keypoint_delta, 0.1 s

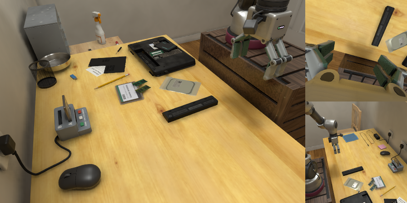R 256 300 494, 0 100 0, -38 0 93, 112. Camera 515, -3 64 77, 100 5 0

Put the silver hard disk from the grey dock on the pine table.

R494500501490500519507501478
